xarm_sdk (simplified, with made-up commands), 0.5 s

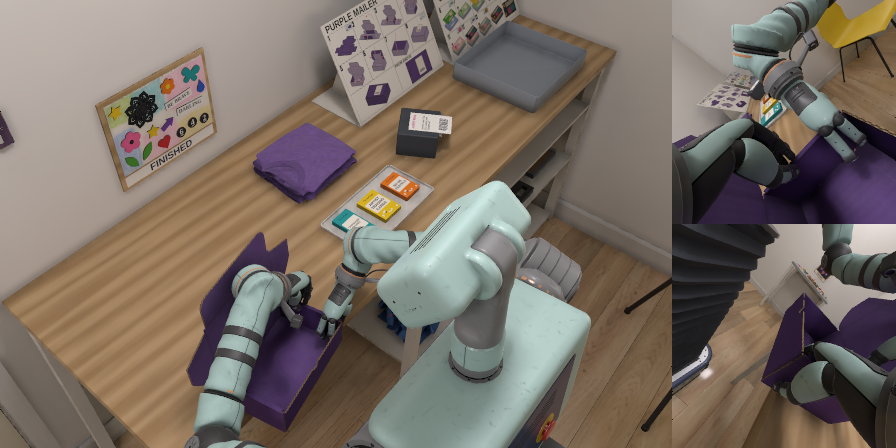R 385 -134 822, 0 5 -100, 1 100 5, 4, tips 13 41 102, 23 55 104, 4 60 104. L 454 -103 889, 2 -10 -100, -20 97 -10, 5, tips 13 -30 104, 18 -49 105, 4 -48 104. Base. Camera -118 451 1974, 45 -52 -73, -76 -65 0
right.set_servo_cartesian([385.1, -133.8, 822.2, 177.2, -0.1, 179.7])
right.set_gripper_position(37)
right.move_thumb(13.0, 41.1, 102.1)
right.move_index(23.4, 54.6, 104.1)
right.move_middle(4.2, 60.0, 104.3)
left.set_servo_cartesian([453.8, -102.5, 888.7, -174.4, -0.1, -168.5])
left.set_gripper_position(57)
left.move_thumb(12.6, -30.1, 104.1)
left.move_index(17.7, -48.6, 105.1)
left.move_middle(3.7, -47.7, 104.0)
base.move(0.0, 0.0, 0.0)

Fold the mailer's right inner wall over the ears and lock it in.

right.set_servo_cartesian([385.4, -133.9, 823.6, 177.2, -0.1, 179.7])
right.set_gripper_position(112)
right.move_thumb(13.2, 34.7, 103.0)
right.move_index(25.9, 57.8, 104.4)
right.move_middle(3.9, 63.7, 104.6)
left.set_servo_cartesian([454.7, -101.3, 873.0, -174.8, -0.2, -168.5])
left.set_gripper_position(70)
left.move_thumb(12.5, -30.2, 104.1)
left.move_index(17.8, -49.4, 105.8)
left.move_middle(2.7, -49.9, 106.7)
base.move(0.1, 0.0, 0.0)
